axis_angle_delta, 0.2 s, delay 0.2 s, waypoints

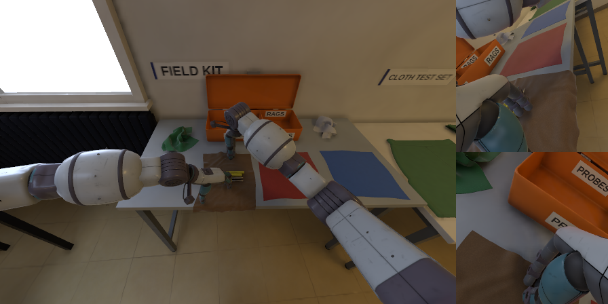R 777 -12 843, -39 1 -92, 92 1 -39, 4, tips 22 45 153, 30 69 155, 6 71 154. L 560 52 845, 3 -4 -100, -56 83 -5, 104, tips 22 3 154, 30 -122 155, 6 -122 155. Base. Head 0 45. Camera 195 0 1448, 71 0 -71, 0 -100 0

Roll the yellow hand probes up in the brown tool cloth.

right position: -0.1 0.0 -0.3; rotation: -0.60 0.80 0.08 0.2; gripper: 0.6; thumb: 0.0 0.0 -0.1; index: 0.1 0.5 0.1; middle: -0.1 0.0 0.1
left position: -0.2 0.0 1.2; rotation: 0.44 -0.57 -0.69 1.8; gripper: 10.6; thumb: 0.0 0.2 0.0; index: 0.0 0.0 0.0; middle: 0.0 0.0 0.0
base: 0.0 0.0 0.0
